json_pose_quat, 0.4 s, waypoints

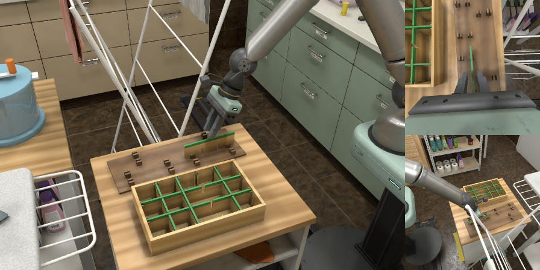R 545 -223 91, 43 2 -90, 5 -100 0, 22. Camera 916 617 787, -30 -73 -61, -93 38 0
{"arm": {"position": [0.545, -0.223, 0.091], "rotation": [0.003, -0.975, -0.024, -0.221], "gripper": 0.022}}

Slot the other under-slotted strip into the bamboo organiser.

{"arm": {"position": [0.544, -0.222, 0.049], "rotation": [0.003, -0.975, -0.023, -0.220]}}
